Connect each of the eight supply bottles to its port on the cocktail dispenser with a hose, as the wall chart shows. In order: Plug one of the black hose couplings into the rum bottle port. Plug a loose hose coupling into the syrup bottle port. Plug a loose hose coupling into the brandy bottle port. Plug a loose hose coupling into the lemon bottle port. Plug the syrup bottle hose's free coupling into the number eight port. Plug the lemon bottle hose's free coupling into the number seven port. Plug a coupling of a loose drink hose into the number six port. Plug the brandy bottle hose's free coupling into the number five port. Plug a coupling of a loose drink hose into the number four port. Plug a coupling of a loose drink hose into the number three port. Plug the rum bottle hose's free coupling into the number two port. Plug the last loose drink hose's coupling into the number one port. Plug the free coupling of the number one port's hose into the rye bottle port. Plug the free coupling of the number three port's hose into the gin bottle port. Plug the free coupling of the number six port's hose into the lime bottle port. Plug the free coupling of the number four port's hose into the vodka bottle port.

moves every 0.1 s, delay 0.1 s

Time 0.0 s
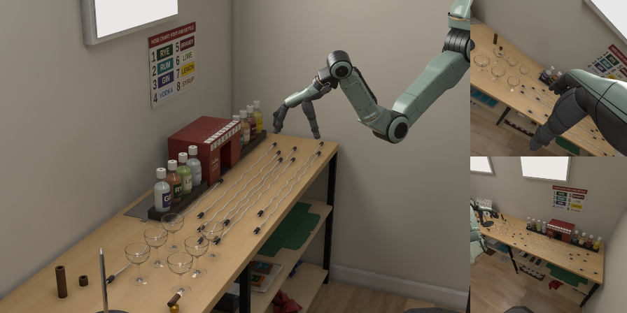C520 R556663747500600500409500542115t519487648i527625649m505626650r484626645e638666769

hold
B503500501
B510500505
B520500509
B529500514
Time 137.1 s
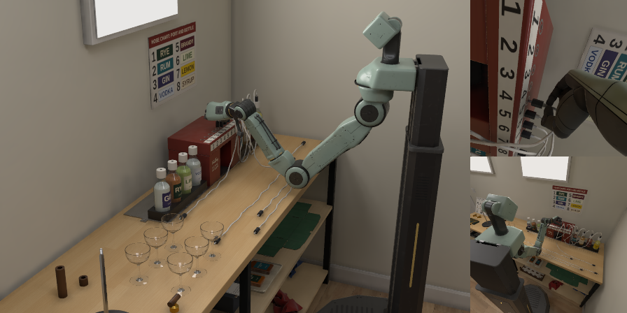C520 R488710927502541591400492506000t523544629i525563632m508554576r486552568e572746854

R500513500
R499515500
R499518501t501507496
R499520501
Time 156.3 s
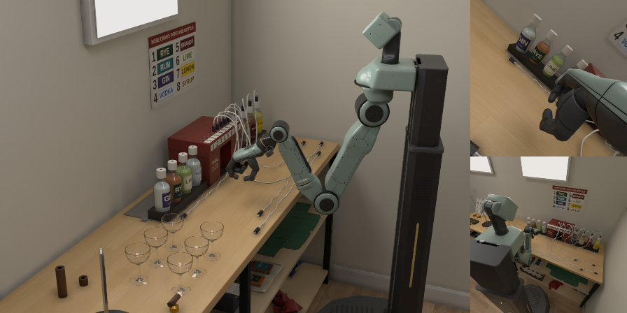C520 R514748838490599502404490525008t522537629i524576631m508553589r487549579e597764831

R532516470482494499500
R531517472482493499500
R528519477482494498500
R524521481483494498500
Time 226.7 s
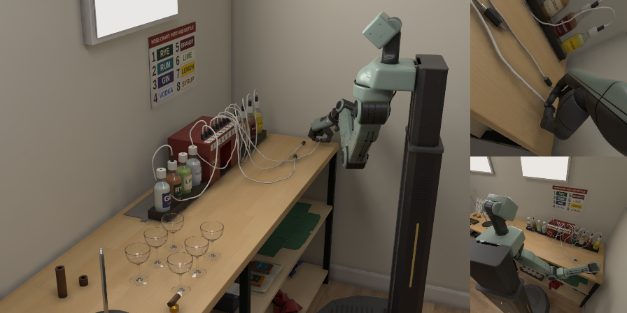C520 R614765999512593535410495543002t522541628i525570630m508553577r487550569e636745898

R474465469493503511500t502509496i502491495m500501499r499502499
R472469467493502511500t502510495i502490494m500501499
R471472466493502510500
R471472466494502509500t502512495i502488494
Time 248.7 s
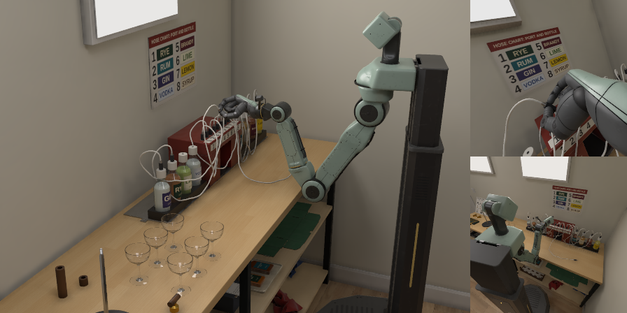C520 R489691882407536491478469593002t522541628i524570630m508554575r487551567e589759847

R464510461492504511500
R465513462492505512500
R468516463492505512500t501510496i502488493
R470519465491504512500i502488494
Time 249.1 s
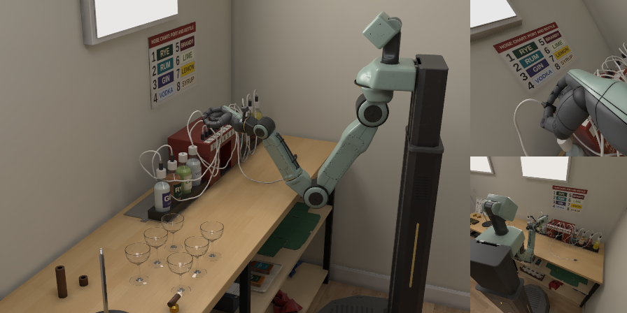C520 R473694865402520494490477597001t522542628i524570630m508554575r487551567e588760834

R473522471491504512500t501507498i502491495
R476525476492505512500t500504499i501494497
R479525481492505511500
R482524487492504510500
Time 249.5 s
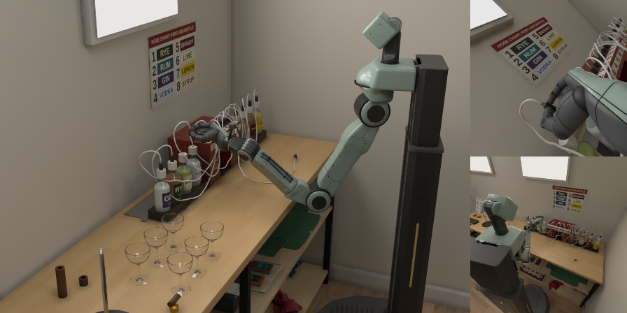C520 R460703852400501500500488599002t522541628i524570631m508554575r487551567e588760827

R487521494493503509500t501504499
R491518499495502507500
R494512501496501504500
R497505500
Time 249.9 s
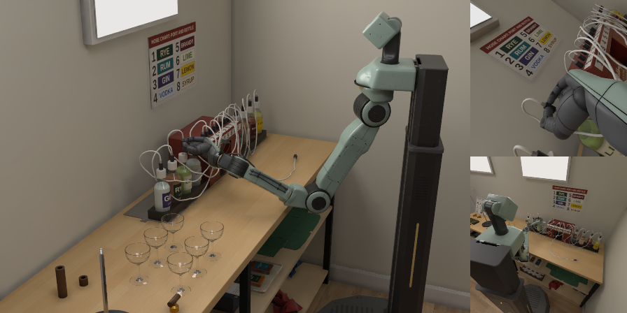C520 R454712849401488505505498600002t523541629i524569631m508554575r487551567e586759824

R499501500
hold
hold
R501502501500500501500
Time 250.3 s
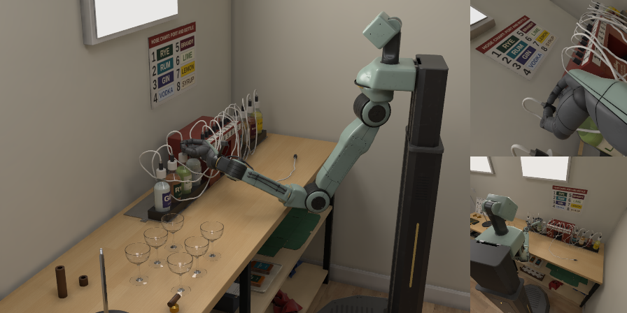C520 R453713849401487506506500600002t523541629i524569631m508554575r487551567e586759824

R502505501501500503500
R502506501
R500505500
R500504500
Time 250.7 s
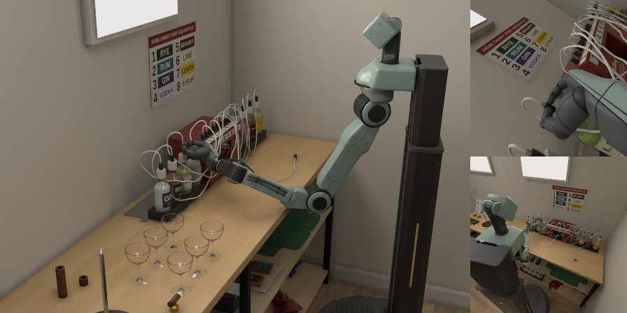C520 R454715849401484506506499600002t523541629i524569631m508554575r487551567e587759824

R500505500
hold
Rt499505498i501494496
Rt499506497i501493495
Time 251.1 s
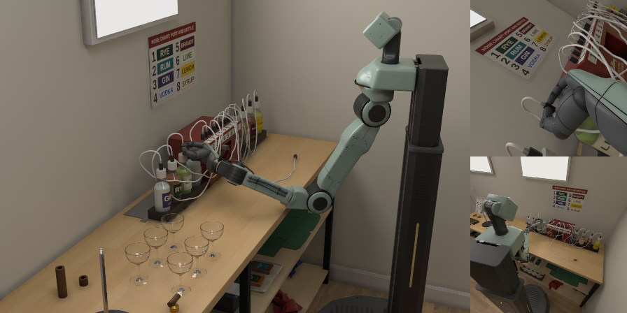C520 R454716849401484505506499600002t523541629i524569631m508554575r487551567e587759824

Rt500507497i502492495
R500502500t500511495i502489493m500500501r500500501
R500505500t501518491i504483489m500500502
R500508500t502524487i505478485m500500501
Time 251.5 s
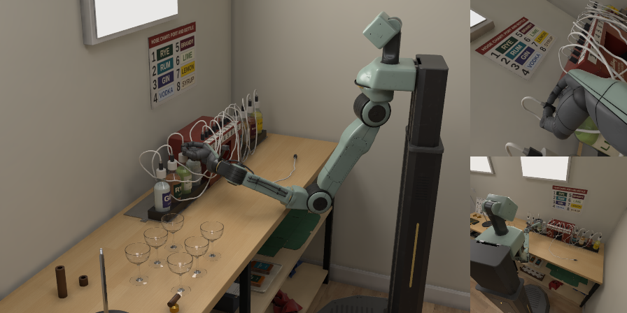C520 R454716849401484505506499600001t523541629i524569630m508554576r487551568e588760824

R500512500t502524486
R500513500t502524486i505476484m500500499
R499516500
R499518500
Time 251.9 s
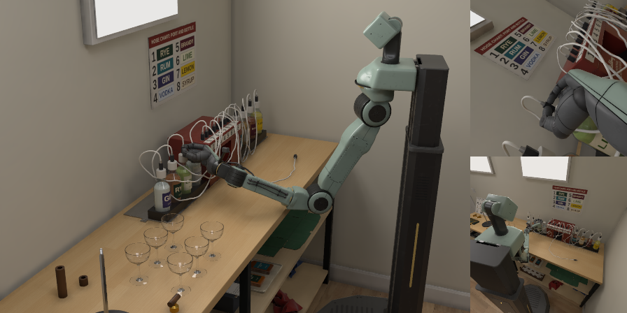C520 R454718849402483505506499600001t525542629i525569631m508554576r487551568e588760824

R499517500t501525484i504477484
R499515500
hold
hold
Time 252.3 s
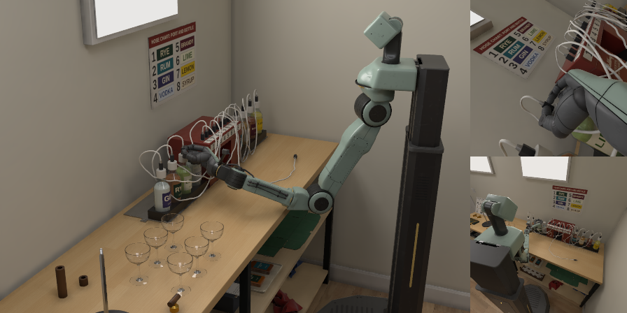C520 R454720849402483505506499600000t527542630i525569631m508554576r487551568e588760824

hold
R500509500
R500504500
R499501500
R500498500t500519488i503482489
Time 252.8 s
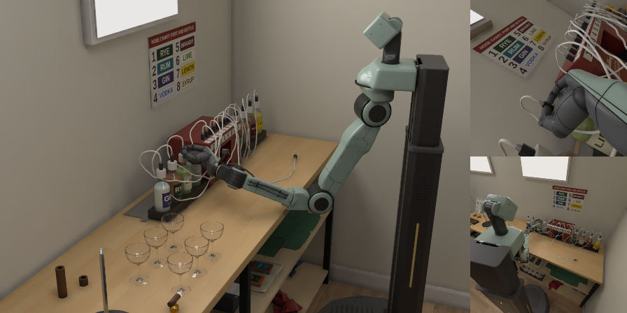C520 R454720849401485506506499600000t526542630i525569631m508554576r487551568e588760824

R500498500t500507497i501493497
R500498500t501500500i501500500
Rt501499500i501501500
hold
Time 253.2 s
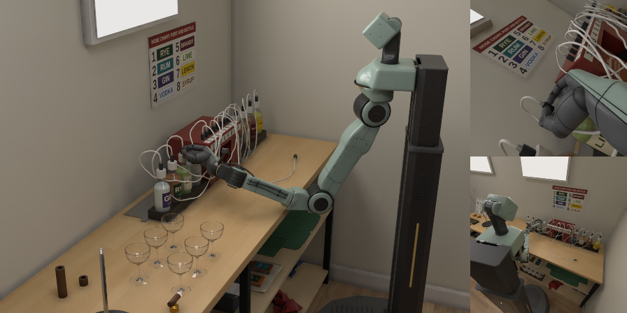C520 R454719849401485506506499600001t526541630i525569631m508554576r487551568e588760824

Rt501499500i500501500
Rt500496500i499503500
Rt499494499i499506499m500499504r500499503
Rt497495499i499504499m500500507r500498507
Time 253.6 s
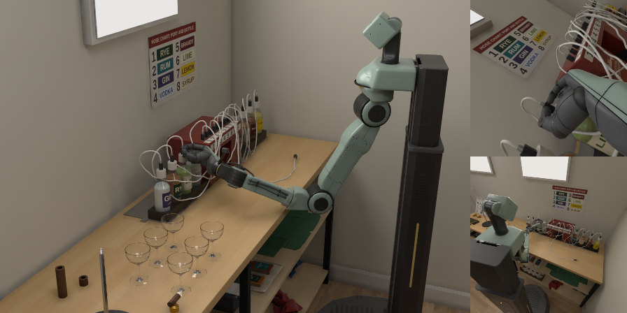C520 R454719849401484505506499600005t527539630i525572631m508554576r487551568e588760824

Rt497499499m500500507r500497508
Rt497502500i499500500m500500507r500498507
Rm500499506r500499505
Rm500499505r500500503
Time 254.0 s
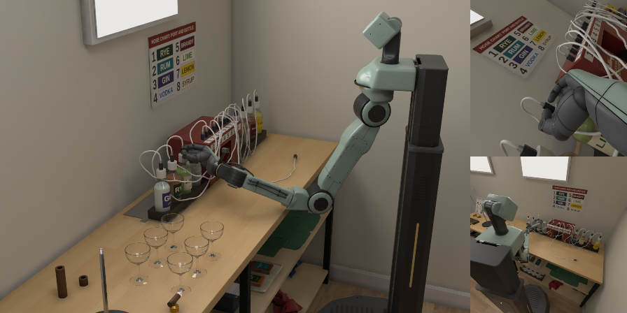C520 R454719849401484506506499600008t523537629i524575630m508553585r487548577e588760824

hold
Rm500500503
R502500500t500497499i500503500r500500501
R513498499500500499500
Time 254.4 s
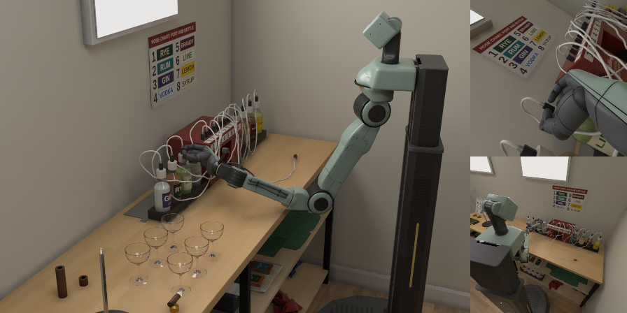C520 R454719849401484506506499600007t523538629i524575630m508552589r487548579e588760824

R524494499502499497500t500497500
R525487501505497494500
R520482504508496490500m500500499
R517479507509495488500
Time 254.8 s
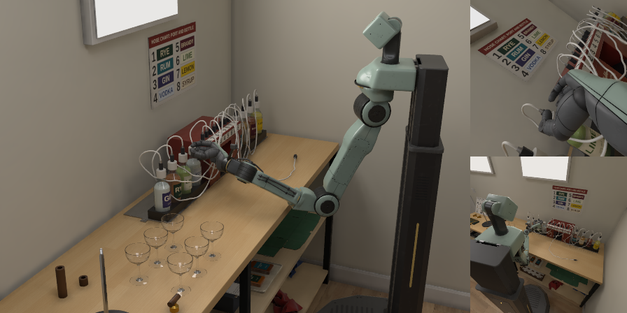C520 R463715849400491502503494600012t523534629i524578630m508552590r487548580e595763825

R516477510509495489500
R517475512509495489500
R518475515509494489500
R519476518510494489500
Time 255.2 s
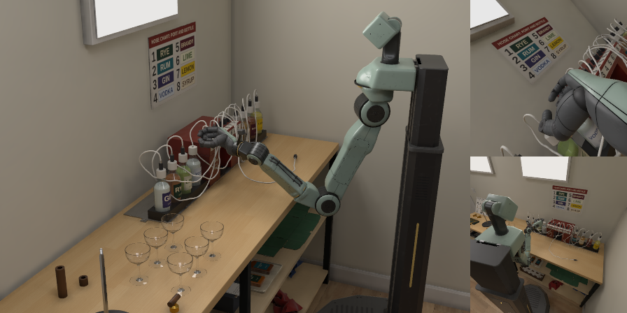C520 R470706853401509494493481598012t523534629i524578630m508552589r487548580e597764828

R521477523510494489500
R523477527510493489500
R527479531511493488500
R530482535511493487500
